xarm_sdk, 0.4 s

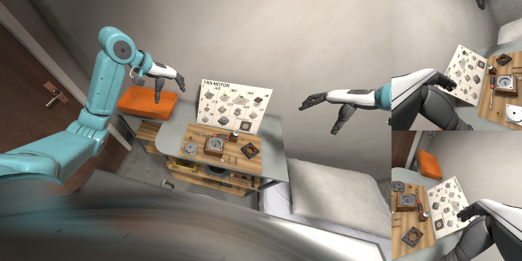R 457 -323 418, 0 0 -100, 76 65 0, 96, tips 15 -12 123, 21 106 124, 4 106 125. L 456 207 417, 0 0 -100, -77 64 0, 96, tips 15 12 123, 21 -106 124, 4 -106 125. Base. Head 13 56. Camera 88 17 764, 54 13 -83, 23 -97 0
right.set_servo_cartesian([457.2, -322.5, 418.0, -179.8, 0.1, 130.2])
right.set_gripper_position(850)
right.move_thumb(15.0, -12.0, 123.1)
right.move_index(21.2, 105.6, 124.2)
right.move_middle(4.1, 106.3, 125.3)
left.set_servo_cartesian([455.5, 206.9, 417.4, 179.9, -0.2, -130.0])
left.set_gripper_position(850)
left.move_thumb(15.1, 12.0, 123.1)
left.move_index(21.2, -105.7, 124.2)
left.move_middle(4.1, -106.2, 125.3)
base.move(0.0, 0.0, 0.0)
head.move(13.4, 56.3)

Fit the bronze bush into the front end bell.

right.set_servo_cartesian([457.0, -323.5, 396.2, -179.9, 0.1, 130.2])
left.set_servo_cartesian([455.3, 206.0, 396.1, 179.9, -0.2, -130.0])
base.move(-0.1, -0.2, 0.0)
